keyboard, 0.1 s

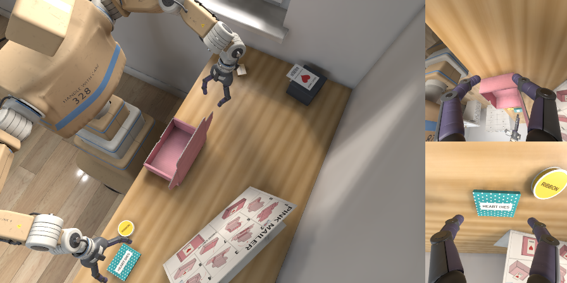R -310 1087 -6, 35 91 -21, 50 0 87, 120, tips 0 -69 146, 0 68 147. L 8 1034 575, -28 92 -29, 72 0 -69, 58, tips 0 38 146, 0 -37 147. Base. Camera 1152, 1 93 36, 100 -1 0

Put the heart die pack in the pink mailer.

R> d2 f10 s1 x1
